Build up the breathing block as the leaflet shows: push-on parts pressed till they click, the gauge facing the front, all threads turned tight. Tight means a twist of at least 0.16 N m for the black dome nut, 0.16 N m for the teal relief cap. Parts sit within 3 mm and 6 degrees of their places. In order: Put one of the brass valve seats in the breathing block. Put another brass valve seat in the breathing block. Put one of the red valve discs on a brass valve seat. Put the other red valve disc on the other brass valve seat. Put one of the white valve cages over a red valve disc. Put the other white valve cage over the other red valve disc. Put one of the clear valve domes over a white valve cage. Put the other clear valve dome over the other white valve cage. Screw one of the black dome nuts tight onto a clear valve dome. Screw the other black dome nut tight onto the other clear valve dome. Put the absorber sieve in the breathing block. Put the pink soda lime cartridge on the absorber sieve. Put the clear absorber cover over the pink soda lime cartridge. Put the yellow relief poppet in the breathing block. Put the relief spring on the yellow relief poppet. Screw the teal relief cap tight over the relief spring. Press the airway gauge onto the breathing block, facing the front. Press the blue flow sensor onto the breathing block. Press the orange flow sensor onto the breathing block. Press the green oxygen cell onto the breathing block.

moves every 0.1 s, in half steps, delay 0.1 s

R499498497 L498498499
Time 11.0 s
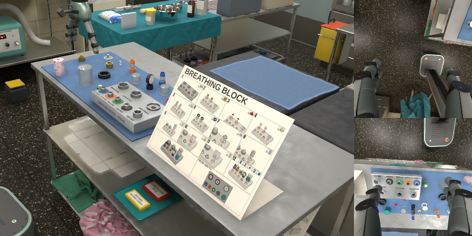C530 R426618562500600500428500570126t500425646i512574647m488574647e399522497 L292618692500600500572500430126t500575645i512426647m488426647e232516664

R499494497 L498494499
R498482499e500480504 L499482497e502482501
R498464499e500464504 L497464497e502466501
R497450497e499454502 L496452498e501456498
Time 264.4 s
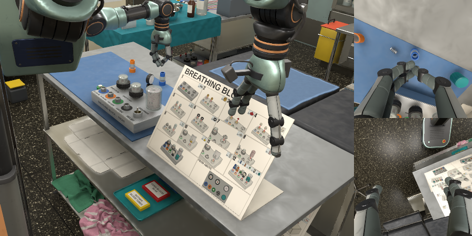C530 R543596400500600500467500594126t500425646i512574647m488574647e490500355 L491658626500600501588501453000t500506645i512496646m488497647e428600577

L459504538504468501500t500513501i500486501m500485500
L459514535509460501500
L466526528509456501500i500493500
L475538519509460501500
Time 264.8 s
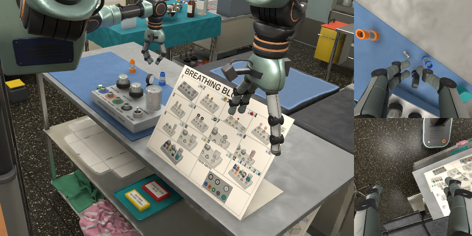C530 R543596401500600500467500594126t500425646i512574647m488574647e490500355 L483661634498600505597503476018t500518646i512483647m488483647e424599579

L485546511507468500500
L492548504504480501500
L497542501503490499500
L498524499
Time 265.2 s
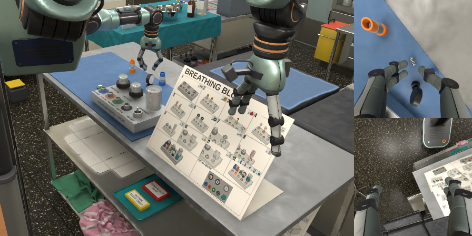C530 R543596401500600500467500594126t500425646i512574647m488574647e490500355 L481671637496600508600504497021t500519646i512481647m488482647e426601577

hold
hold
L498496499500500500500
hold
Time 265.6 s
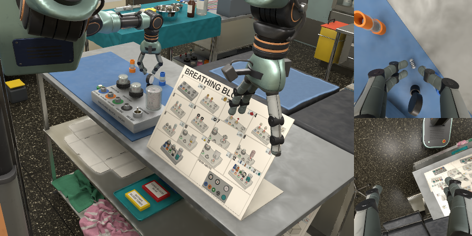C530 R543596401500600500467500594126t500425646i512574647m488574647e490500355 L481673637497600509600503497021t500519646i512481647m488482647e426601577

L499498497
hold
L498500499500502500500
L497516505500510500500
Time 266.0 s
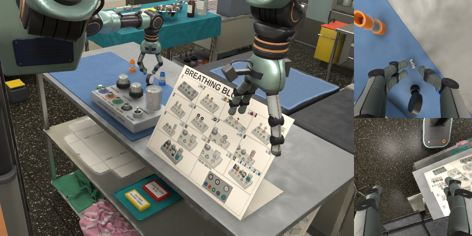C530 R543596401500600500467500594126t500425646i512574647m488574647e490500355 L481673637497600508600504497021t500519646i512481647m488482647e426601577

L494532508500518500500
L495534507500514500500
L498528503
L498518499
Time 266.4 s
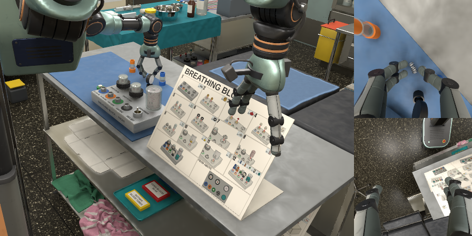C530 R543596401500600500467500594126t500425646i512574647m488574647e490500355 L480679638497600508599504488021t500519646i512481647m488482647e430600576

L497510498
L497504498
hold
Lt500501500
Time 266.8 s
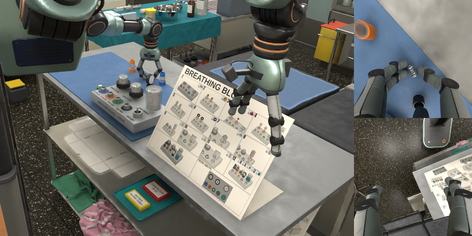C530 R543596400500600500467500594126t500425646i512574647m488574647e490500355 L480681638498600509599503488020t500519645i512481647m488482647e431600576

hold
Lt500496500i500504500m500504500
Li500505500m500505500
Li500505500
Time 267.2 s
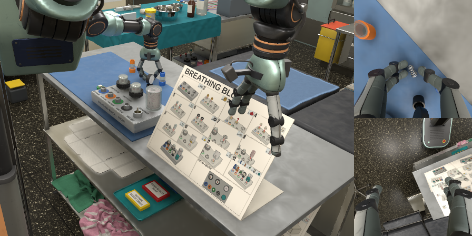C530 R543596401500600500467500594126t500425646i512574647m488574647e490500355 L480681638498600509599503488020t500519645i512482647m488482647e431600576

Lt500495500i500505500m500505500
Lt500495500i500505500m500505500
Lt500495500i500505500m500505500
Lt500494500i500506500m500505500
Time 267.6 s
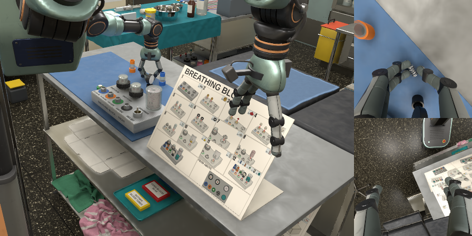C530 R543596400500600500467500594126t500425646i512574647m488574647e490500355 L481681638498600509599503488011t500516646i512488647m488488647e431600576

Lt500498499i500506500m500503500
Lt500496498i500501499m500502499
Lt500493497i500502498m500504498
Lt500489496i500503498m500506497
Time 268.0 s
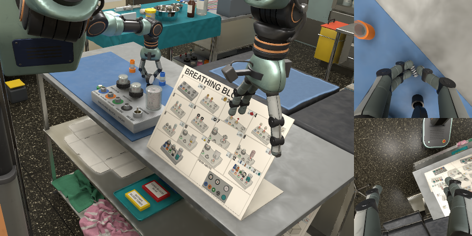C530 R543596400500600500467500594126t500425646i512574647m488574647e490500355 L481681638498600509599503488007t500516646i512492647m488491647e431600576

Lt500488496i500505498m500507497
hold
Lt500490496
Li500503499
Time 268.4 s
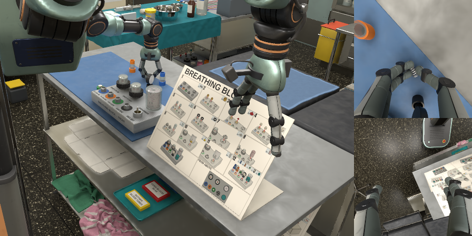C530 R543596400500600500467500594126t500425646i512574647m488574647e490500355 L481681638498600509599503488004t500514646i512494646m488491647e431600576

hold
hold
L490484498
L483468496499506502500
L475470495500526500500m500508497
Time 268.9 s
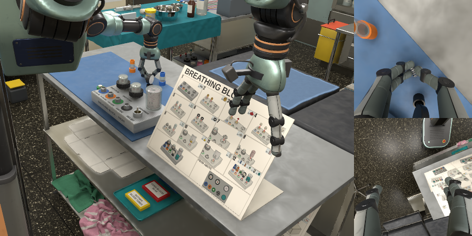C530 R543596401500600500467500594126t500425646i512574647m488574647e490500355 L480678638497600509599504487000t500508643i512496645m488493646e427601576

L465486490497546501500i500503499m500505499
L466496489497556501500t500499500i500501500m500503499
L473496493497560501500t500501501i500498501m500501500
L477498494497564501500m500501499
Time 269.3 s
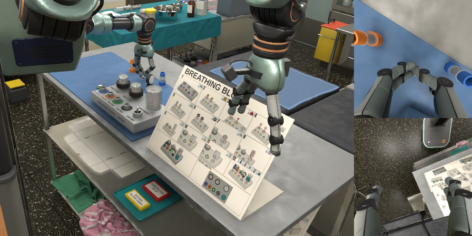C530 R543596401500600500467500594126t500425646i512574647m488574647e490500355 L473676636500600508587504451000t500508644i512496645m488494646e417602578

L477498494498566499500t500499500i500499500m500501499
L476498493498566499500i500501499m500502499
L476498493500564500500t500497499i500502499
L476498493501560498500t500497499i500502499m500503499
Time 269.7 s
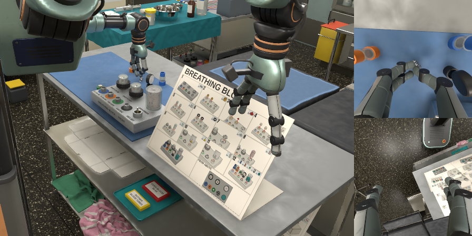C530 R543596401500600500467500594126t500425646i512574647m488574647e490500355 L469676635503600506554503416000t500507644i512496645m488495645e409601579

L474500492501556498500t500496498i500503499
L471506492501548498500t500496498i500503499m500503499
L471512492501536498500t500496498i500504499m500503499
L479508495500520500500t500502501i500499501m500499501
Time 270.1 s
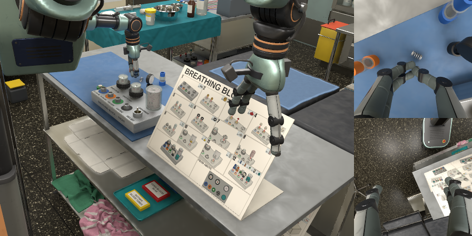C530 R543596401500600500467500594126t500425646i512574647m488574647e490500355 L463678634507600505522504403000t500506643i512497645m488497645e402599580

hold
Lt500501501
Lt500499500i500501500m500501500
L499496497t500497499i500502499m500502499
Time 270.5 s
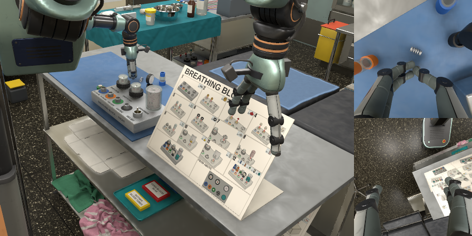C530 R543596401500600500467500594126t500425646i512574647m488574647e490500355 L463678633506600505519504402000t500507644i512496646m488496646e401599580

L499484497500502500500t500502500i500497500m500497500
L503470499500506500500t500512501i500486501m500486501
L510468502498516503500t500518501i500480501m500480501
L520474502497528508500t500516501i500482501m500483501
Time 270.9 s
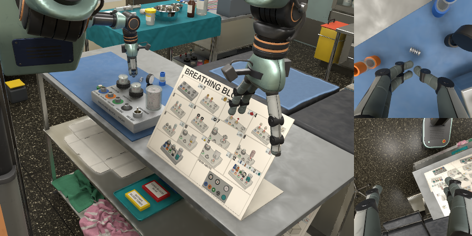C530 R543596401500600500467500594126t500425646i512574647m488574647e490500355 L464674634506600504514503401014t500517645i512486646m488486646e401597581

L530484502496538509500
L532494503495538507500m500495500
L529502503497526505500
L523508502498516503500
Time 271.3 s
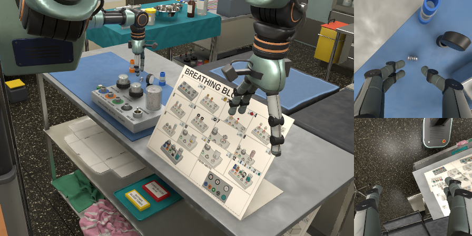C530 R543596401500600500467500594126t500425646i512574647m488574647e490500355 L470673634501600500489500401034t500526645i512475647m488475646e413599580

L512506501
hold
hold
hold
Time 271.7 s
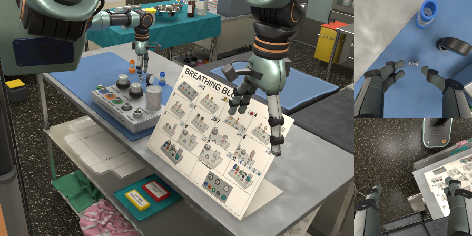C530 R543596401500600500467500594126t500425646i512574647m488574647e490500355 L472674635500600499486500401034t500526645i512475647m488475646e416600580

L497512498502498501500
L497528498
L499534497
L498526499
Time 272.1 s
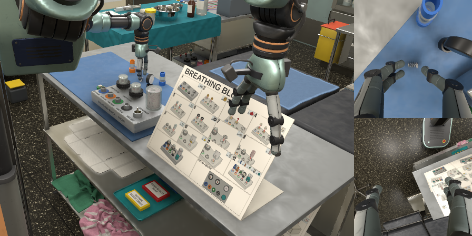C530 R543596401500600500467500594126t500425646i512574647m488574647e490500355 L472678635500600500487500401034t500526645i512475647m488475646e418601578

L498518499
L498510499
hold
L497502498
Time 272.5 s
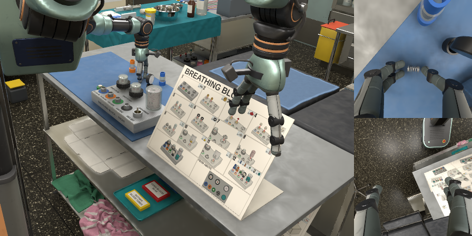C530 R543596401500600500467500594126t500425646i512574647m488574647e490500355 L472681635500600500487500401034t500526645i512475647m488475646e420601578

hold
hold
L497500498t500495500i500505500m500504500
L497498498
Lm500504500
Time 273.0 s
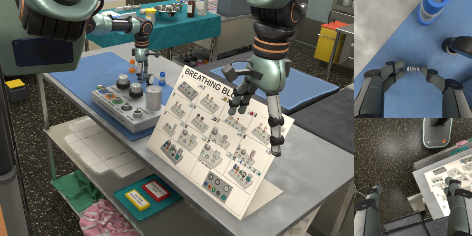C530 R543596401500600500467500594126t500425646i512574647m488574647e490500355 L472681635500600500487500401029t500523645i512476647m488477646e420601578

Lt500495500i500506500m500504500
Lt500496500m500504500
Lt500496500i500506500m500504500
Lt500495500i500506499m500504500
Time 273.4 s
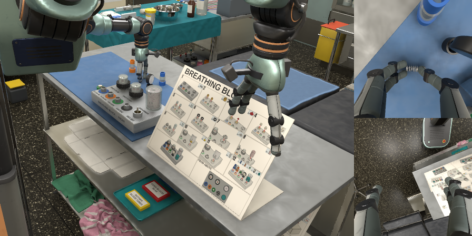C530 R543596401500600500467500594126t500425646i512574647m488574647e490500355 L472681635500600500487500401021t500518645i512479647m488481646e420601578

L498500499t500501500i500503499m500505500
Lt500501500i500501499m500505500
Lm500505500
Lm500505500
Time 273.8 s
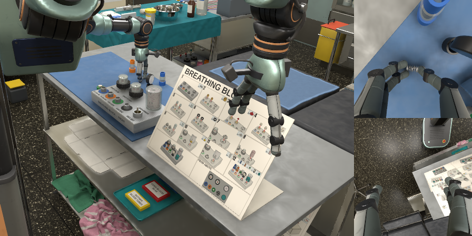C530 R543596401500600500467500594126t500425646i512574647m488574647e490500355 L472681635500600500487500401018t500518645i512480647m488486647e420601578

Lm500505500
Lm500506500
hold
L497496498m500507499
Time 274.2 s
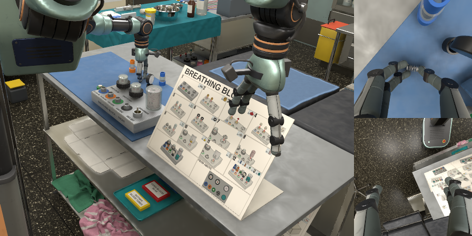C530 R543596401500600500467500594126t500425646i512574647m488574647e490500355 L472681635500600500487500401017t500519646i512480647m488489648e420601578

L497482498t500499500m500503499
L493468500t500496498i500503499m500503498
L476472500500508500500t500494498i500504499m500503498
L457484499500518500500t500497499i500503499m500501499
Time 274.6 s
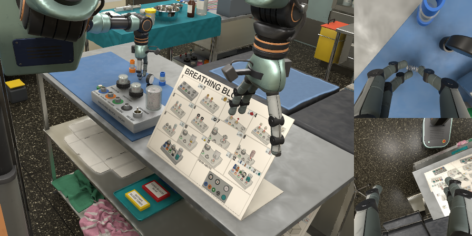C530 R543596401500600500467500594126t500425646i512574647m488574647e490500355 L470677634500600500485500401013t500517645i512481646m488494646e415601579

L447494500500532500500i500504499
L444498500500544500500
L447498500498546499500
L448500501498542499500t500498499
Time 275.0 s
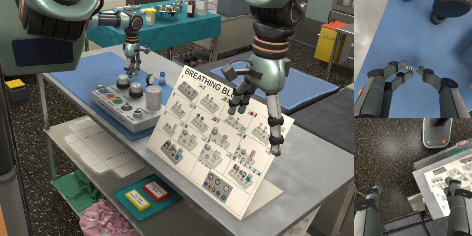C530 R543596401500600500467500594126t500425646i512574647m488574647e490500355 L459676635500600500458500409012t500517645i512481647m488494645e403598581

L456506501500530500500
L467510499500516500500t500497499m500501500
L480508498
L491502499500502500500
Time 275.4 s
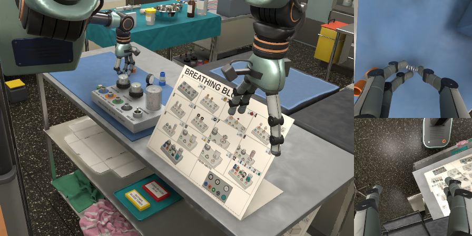C530 R543596401500600500467500594126t500425646i512574647m488574647e490500355 L452678635500600500445500417012t500517645i512481647m488494645e397595582

L498498499i500505499
hold
hold
hold
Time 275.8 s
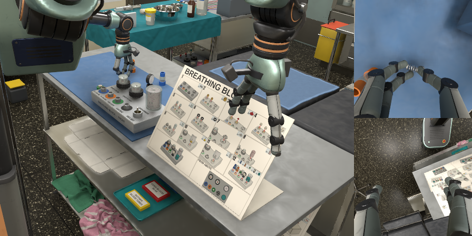C530 R543596401500600500467500594126t500425646i512574647m488574647e490500355 L452678635500600500445500417012t500517645i512481647m488495645e397595582

L498502499t500496499i500505498
L498506499
L498508499i500506498m500501499
L498510499
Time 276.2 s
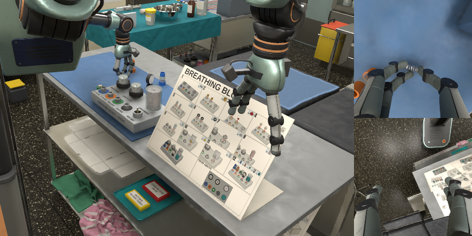C530 R543596401500600500467500594126t500425646i512574647m488574647e490500355 L452679635500600500445500417011t500516645i512481646m488495645e398596581

L498508499
L498504499
hold
L498500499
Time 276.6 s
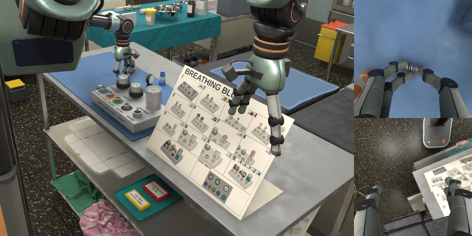C530 R543596401500600500467500594126t500425646i512574647m488574647e490500355 L452681635500600500445500417011t500516645i512481646m488496645e399597581

Lm500501500
Lt500496499
Lt500497499i500505499
Lt500499500i500502500m500499500
